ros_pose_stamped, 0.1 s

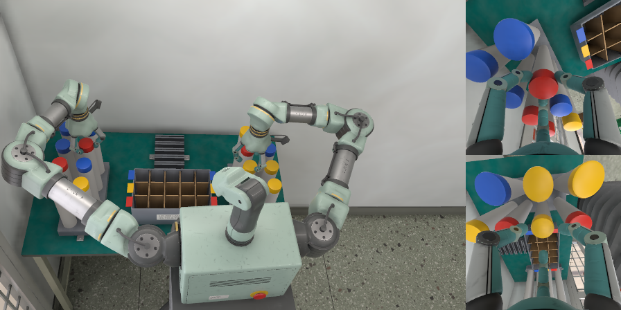R 402 -119 1080, 0 0 -100, -79 61 0, 58, tips 0 -37 147, 32 18 147, -32 19 147. L 507 419 1045, 0 0 -100, -5 -100 0, 41, tips 0 29 146, 24 -14 146, -25 -15 146. Base. Camera -426 190 2264, 57 -17 -80, -12 -99 12
right_pose: {position: {x: 0.4025, y: -0.1195, z: 1.0804}, orientation: {x: 0.440, y: -0.898, z: 0.001, w: 0.003}}
right_gripper: {position: 0.0577}
right_thumb: {thumb_x: 0.0000, thumb_y: -0.0371, thumb_z: 0.1466}
right_index: {index_x: 0.0315, index_y: 0.0185, index_z: 0.1469}
right_middle: {middle_x: -0.0319, middle_y: 0.0186, middle_z: 0.1466}
left_pose: {position: {x: 0.5075, y: 0.4186, z: 1.0453}, orientation: {x: 1.000, y: -0.023, z: -0.001, w: 0.001}}
left_gripper: {position: 0.0411}
left_thumb: {thumb_x: 0.0000, thumb_y: 0.0287, thumb_z: 0.1458}
left_index: {index_x: 0.0243, index_y: -0.0142, index_z: 0.1462}
left_middle: {middle_x: -0.0245, middle_y: -0.0150, middle_z: 0.1461}
base: {forward: 0.0000, left: 0.0000, turn_left: 0.000}

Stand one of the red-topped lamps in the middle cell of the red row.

right_pose: {position: {x: 0.4022, y: -0.1198, z: 1.0806}, orientation: {x: 0.440, y: -0.898, z: 0.001, w: 0.002}}
right_gripper: {position: 0.0580}
right_thumb: {thumb_x: 0.0000, thumb_y: -0.0370, thumb_z: 0.1466}
right_index: {index_x: 0.0318, index_y: 0.0187, index_z: 0.1469}
right_middle: {middle_x: -0.0313, middle_y: 0.0187, middle_z: 0.1469}
left_pose: {position: {x: 0.5073, y: 0.4187, z: 1.1055}, orientation: {x: 1.000, y: -0.023, z: 0.000, w: 0.001}}
left_gripper: {position: 0.0264}
left_thumb: {thumb_x: 0.0000, thumb_y: 0.0081, thumb_z: 0.1367}
left_index: {index_x: -0.0016, index_y: 0.0008, index_z: 0.1323}
left_middle: {middle_x: 0.0023, middle_y: 0.0009, middle_z: 0.1316}
base: {forward: 0.0000, left: 0.0001, turn_left: 0.000}
